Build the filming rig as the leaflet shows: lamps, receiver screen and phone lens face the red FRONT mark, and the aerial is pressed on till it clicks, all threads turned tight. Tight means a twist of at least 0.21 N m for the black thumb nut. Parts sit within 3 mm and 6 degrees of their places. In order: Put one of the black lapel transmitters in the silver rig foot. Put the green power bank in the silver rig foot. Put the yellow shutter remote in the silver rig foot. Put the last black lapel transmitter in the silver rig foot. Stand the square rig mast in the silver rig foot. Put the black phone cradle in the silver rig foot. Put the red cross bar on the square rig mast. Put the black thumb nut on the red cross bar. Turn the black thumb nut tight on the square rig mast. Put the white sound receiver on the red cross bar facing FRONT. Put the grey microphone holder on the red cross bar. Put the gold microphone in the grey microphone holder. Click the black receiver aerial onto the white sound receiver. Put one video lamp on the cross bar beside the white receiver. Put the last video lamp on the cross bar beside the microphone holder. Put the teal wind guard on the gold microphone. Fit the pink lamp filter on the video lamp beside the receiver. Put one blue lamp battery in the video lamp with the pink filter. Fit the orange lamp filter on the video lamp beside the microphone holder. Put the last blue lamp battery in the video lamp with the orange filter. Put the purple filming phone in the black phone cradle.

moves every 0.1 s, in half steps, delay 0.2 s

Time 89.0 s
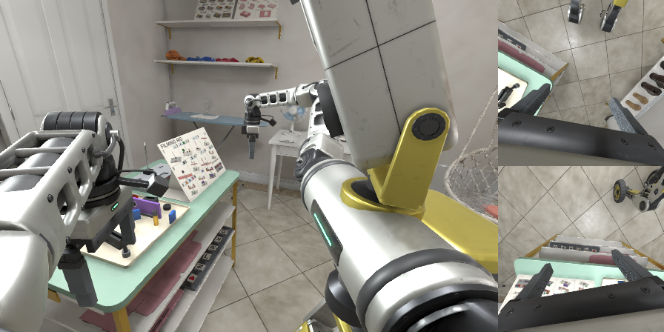C522 R506577481500600500502500400110e561511436 L447574320500600500502500400110e476529254

hold
R500494500 L500494500
R500482500e500482500 L500482500e500482500
R500466500e500464500 L500466500e500464500
R500454500e500456500 L500454500e500456500
R500448500e499456497 L500448500e502454501
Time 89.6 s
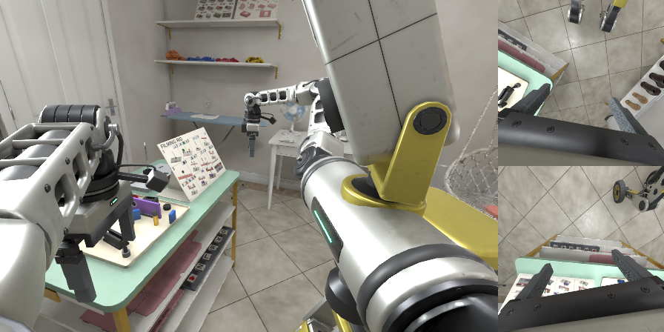C522 R506574481500600500502500400110e561509436 L447571320500600500502500400110e476528254

R500454500e501458498 L500456500e502458501
R500460500e500460500 L500460500e500462500
R500464500e500462500 L500462500e500462500
R500468500e500464500 L500466500e500464500
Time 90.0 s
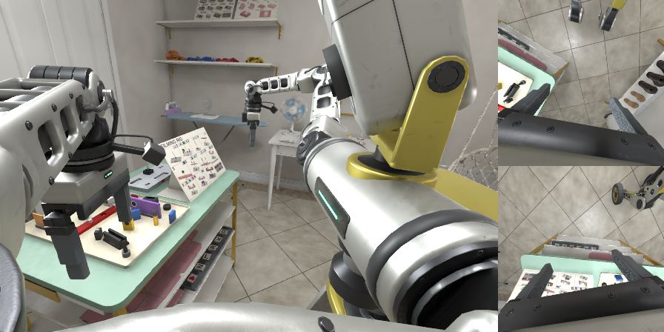C522 R506563481500600500502500400110e561499436 L448560320500600500502500400110e476518254

R500478500e501468503 L500478500e499470497
hold
hold
hold
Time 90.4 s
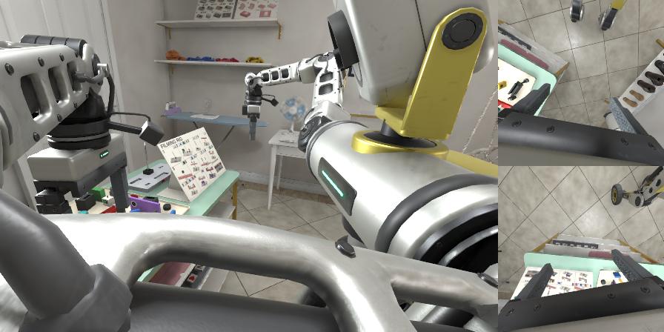C522 R506557481500600500503500400110e561491436 L448554320500600500502500400110e476510254

R500498500
hold
L500500500 B500500499
B500500494
B500500487
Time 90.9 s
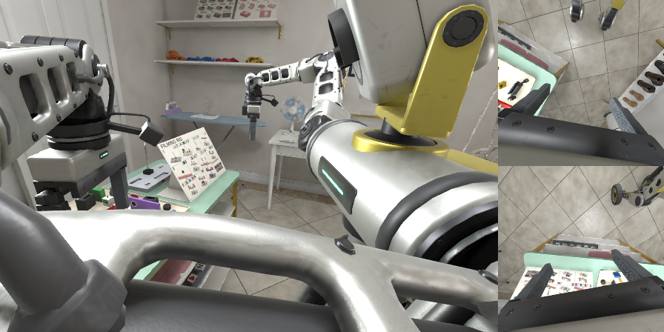C522 R506558481500600500503500400110e561491436 L448554320500600500502500400110e476510254

B500500480
B500500473
R502500501 B500500467
B500500461
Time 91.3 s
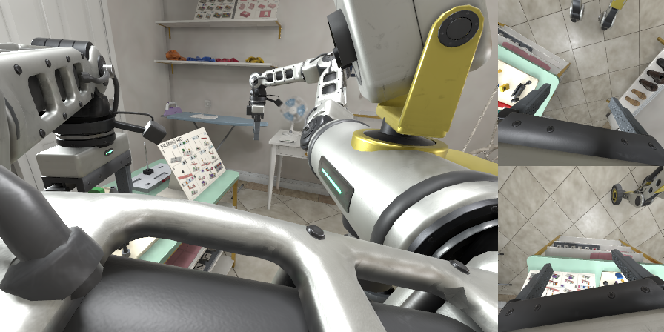C522 R512558483500600500499500400110e565491436 L448554324500600500499500400110e473510257

R502500501 L501500503 B500500454
B500500448
R502500501 B500500443
B500500439
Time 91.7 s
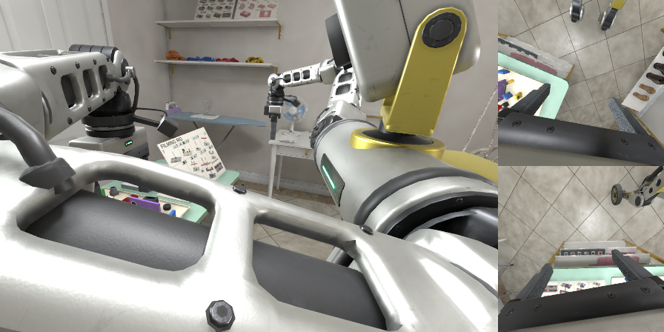C522 R532558487500600500487500401110e579491434 L449555337500600500487500401110e466510268

B500500434
R501500498 B500500430
B500500426
B500500423
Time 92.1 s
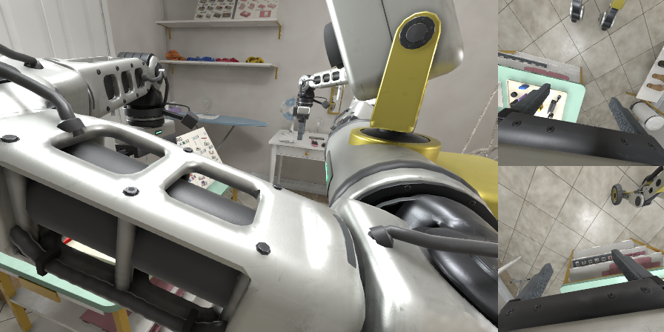C522 R564558489500600500468500405110e600491428 L454555358500600500468500405110e458510286

B500500421
R502500501 B500500420
B500500419
B500500418
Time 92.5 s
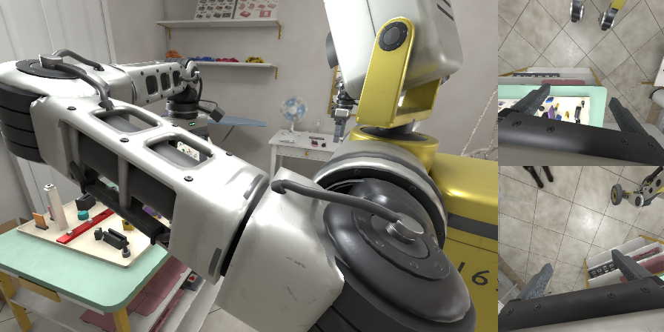C522 R604558483500600500447500415110e625491415 L466555381500600500447500415110e453510311

B500500418
B500500419
B500500420
B500500422
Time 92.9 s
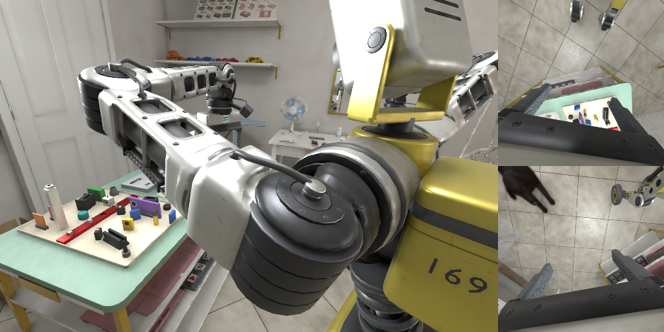C522 R644558466500600500427500431110e646491395 L484555402500600500427500432110e454510337

B500500425
B500500428
B500500431
B500500435
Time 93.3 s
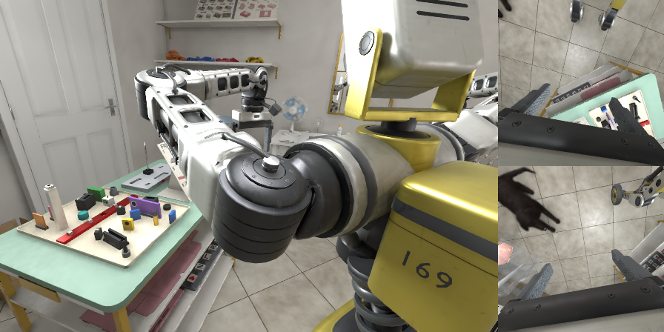C522 R676558441500600500413500451110e662491371 L506555417500600500413500451110e461510362

B500500440
R497500501 B500500445
B500500451
B500500457
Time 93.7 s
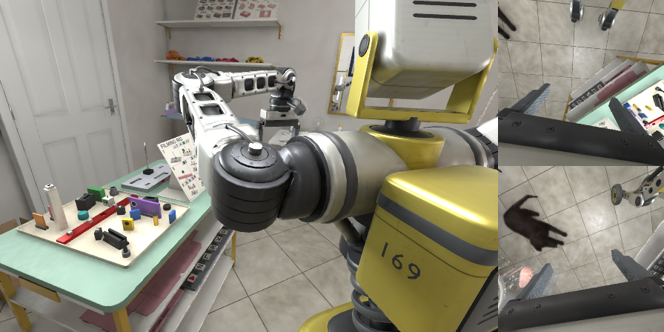C522 R698558414500600500405500470110e670491349 L527555426500600500405500470110e472510381

B500500463
B500500469
R499500502 B500500475
L497500501 B500500482
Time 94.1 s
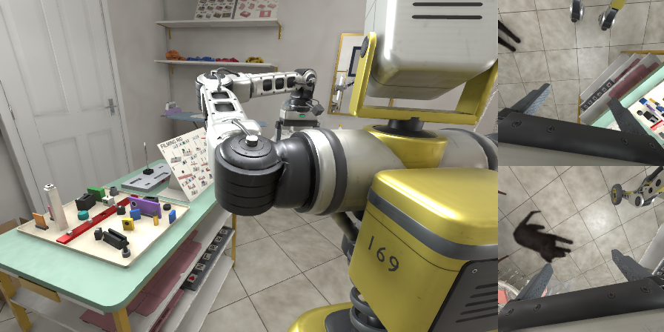C522 R710558394500600500401500483110e673491333 L542554429500600500401500483110e481510392

R500500504 B500500490
hold
B505500500
B512500502
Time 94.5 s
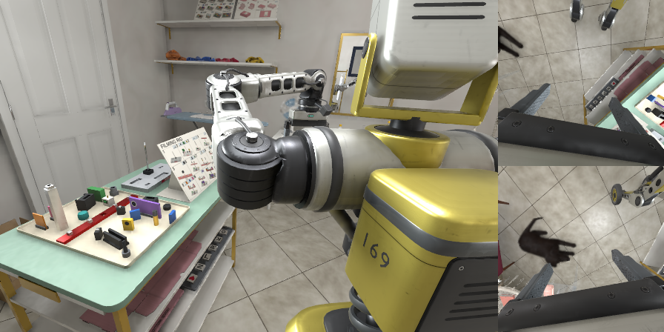C522 R714558386500600500401500489110e673491327 L548554430500600500401500489110e485510396

R499500502 B520500504
B528500505
B535500506
B542500507
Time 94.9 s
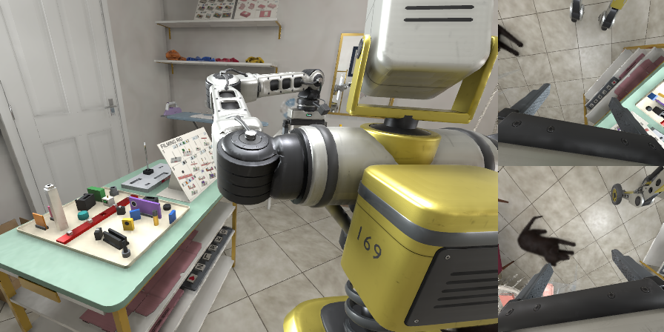C522 R713558391500600500401500488110e673491332 L547554434500600500401500488110e484510400

B548501508
B553501509
B557501511
L500500500 B561500512
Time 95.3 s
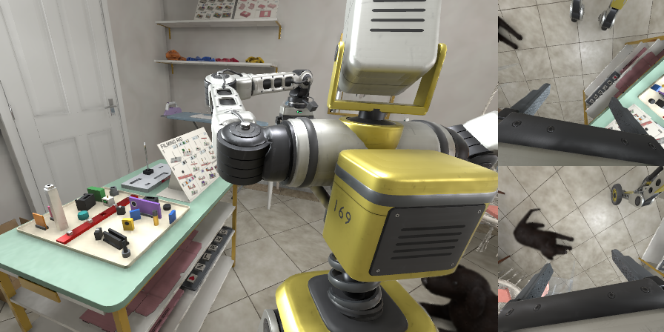C522 R709558413500600500401500486110e670491353 L542554452500600500401500486110e480510417

B565500512
B568501512
B569501512
B569501512
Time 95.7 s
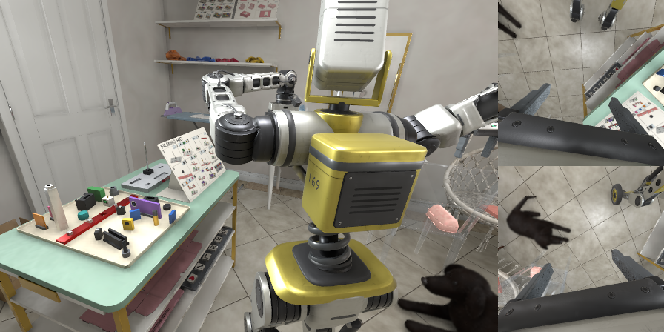C522 R702558445500600500402500483110e666491384 L534554478500600500401500483110e473510441

B568501512
B567501512
B565500512
B562500511
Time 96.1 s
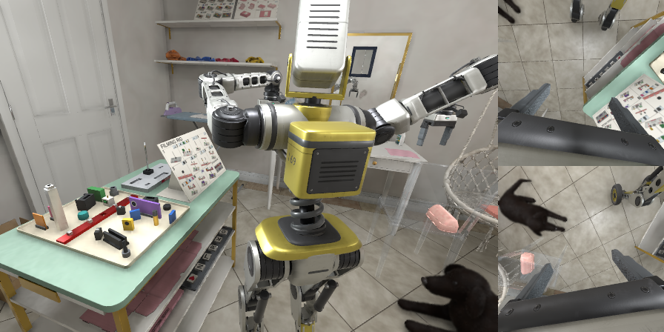C522 R693558481500600500402500479110e659491418 L524554508500600500402500479110e464510468

B558501510
B554501510
B548500509
B542500508
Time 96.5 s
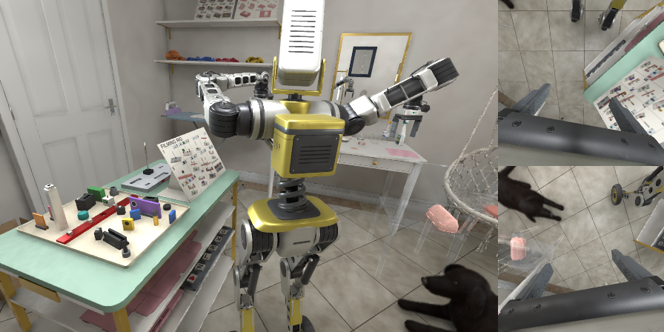C522 R684558513500600499403500476110e652491450 L514555535500600500403500476110e456510493

B535500506
B528500505
B521500504
B513500503
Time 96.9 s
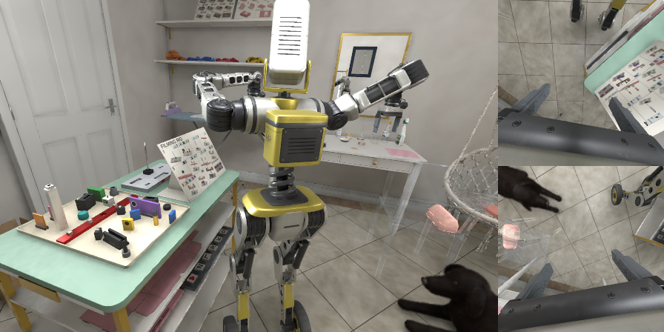C522 R677558536500600499404500473110e647491471 L506555553500600500404500473110e449510509

B506500501
hold
hold
hold
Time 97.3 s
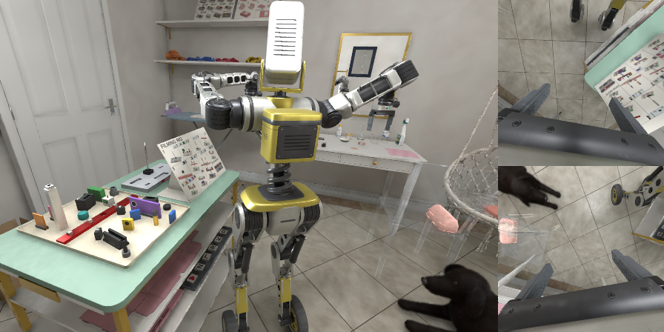C522 R674558543500600499404500472110e645491478 L504555559500600500404500473110e447510515

hold
L498488499500500500460
L496474495500498500460
L485468482500494500460
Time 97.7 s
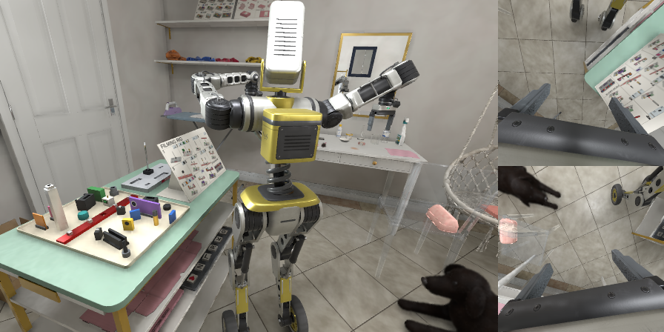C522 R674558543500600500404500472110e645491478 L504554559500600500404500473110e447510515

L473470468498490499478
L452494447498484499500
L438520429497478498500
L427534418497476498500
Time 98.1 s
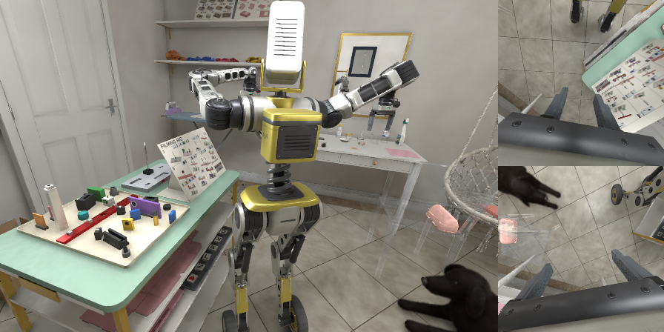C522 R674558543500600500404500472110e645491478 L500548555500600500405500468048e443507512

L422540412496474500500
L421540410494472499500e413522419
L422540408495472497500e421524410
L422540408497472498500e425528398
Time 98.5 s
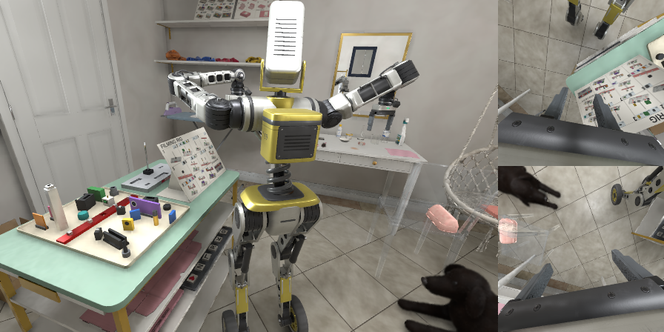C522 R674558543500600500404500472110e645491478 L485555537501600498412500452048e424511500

L421540410497472498500
L421540410494472499500
L421542410494472499500
L421542410497472498500
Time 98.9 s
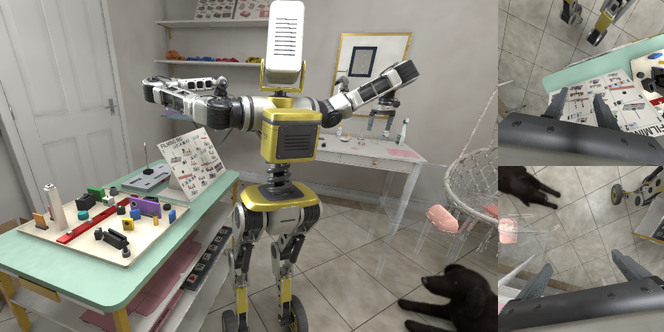C522 R674558543500600500404500472110e645491478 L467563517504600497425501434048e407517477

L422540408497472498500
L423538411497474498500
L423540411497474498500
L423540411497472498500e553540343
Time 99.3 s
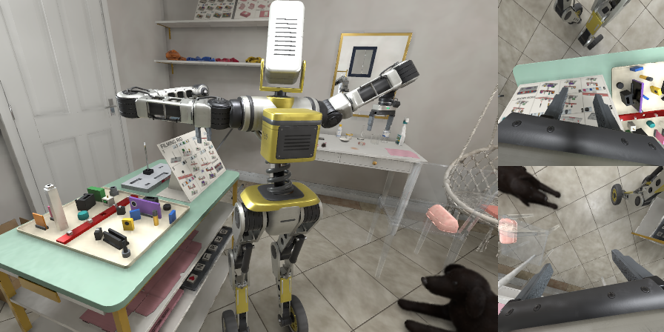C522 R674558543500600500404500472110e645491478 L450572497507600496441501419048e400527445

L421540410498472496500
L420540411498474496500
L420538411497474498500
L422538412497472498500e577514420
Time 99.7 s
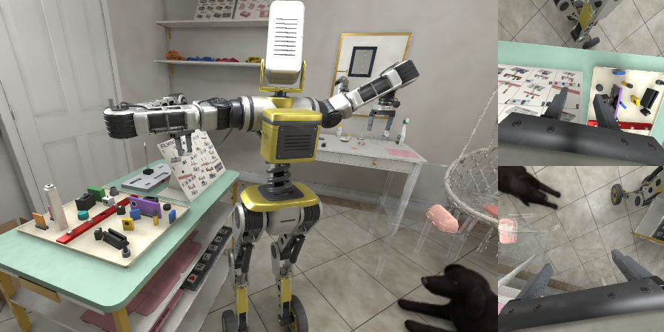C522 R674558543500600500404500472110e645491478 L432581478511599496459501409048e411535410

L420540411498472499500e571512438
L420540411499472497500e560504454
L420540411498472496500e544504468
L420540411498474499500e533504480
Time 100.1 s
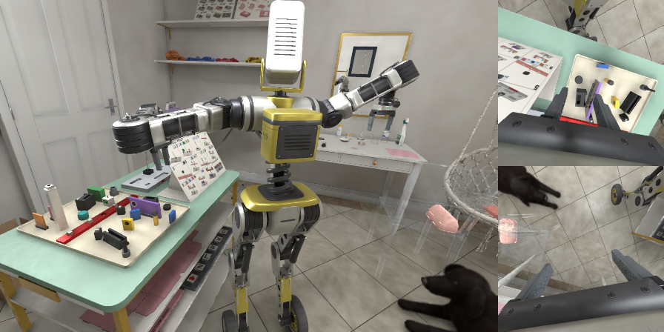C522 R674558543500600500404500472110e645491478 L415590458514599497479501402048e429538391

L418540410498474499500e521502487
L420540411499472497500e510504494
L419540413499472497500e495510504
L419540413499474497500e484512511
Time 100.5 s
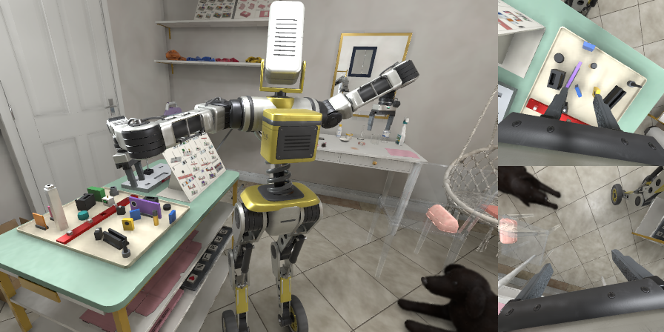C522 R674558543500600500404500472110e645491478 L398599438517598500500500400048e437539385

L421542417501474498500e473514519
L432556430500478500500e473520522
L447570448500484500500e470528527
L468568472499490502500e478524522
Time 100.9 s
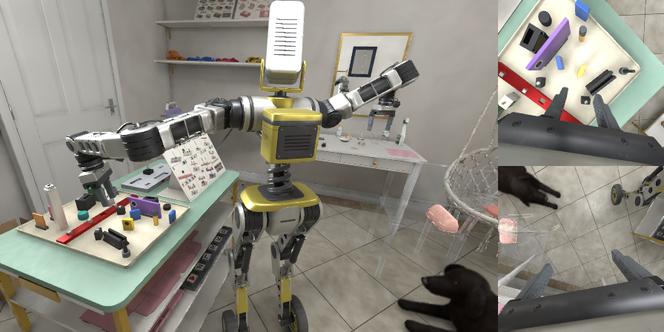C522 R674558543500600500404500472110e645491478 L381608419520598505521500402048e434541387

L485556489499496502500e485522517
L494534499
L496514502
hold
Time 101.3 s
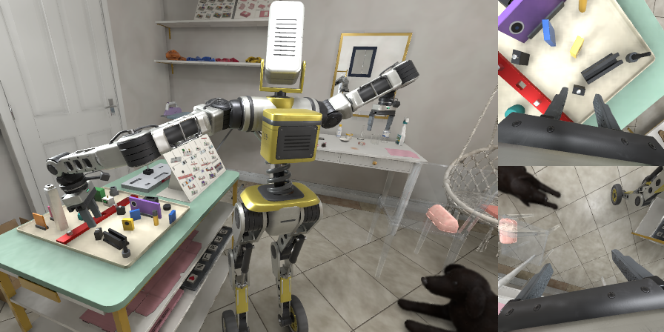C522 R674558543500600500404500472110e645491478 L374622411521598506529500404048e430547392

hold
L500500500
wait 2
L499512502
L501526503
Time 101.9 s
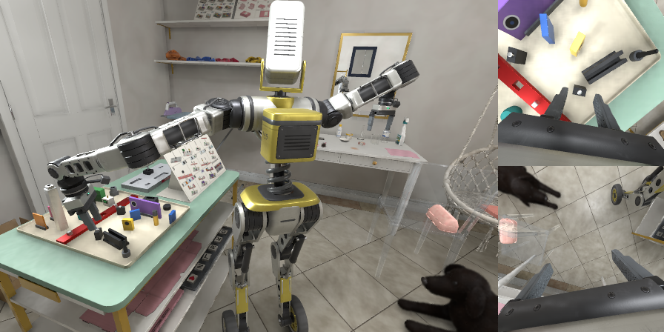C522 R674558543500600500404500472110e645491478 L373624411520598506529500404048e429548393

L500538504
L499542502
L500530500
L500516500
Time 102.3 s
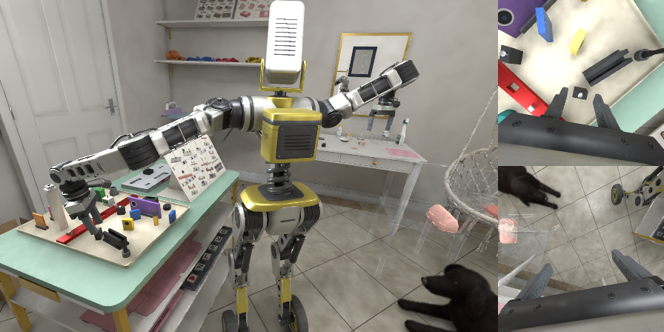C522 R674558543500600500404500472110e645491478 L373629412520598506529500404048e428550394

hold
hold
L500500500500500500460
L500500500500500500460
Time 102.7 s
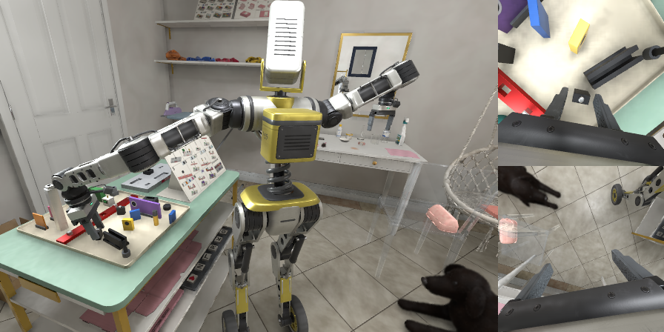C522 R674558543500600500404500472110e645491478 L373633412520598506529500404048e427552395

L500500500500500500464
hold
hold
hold
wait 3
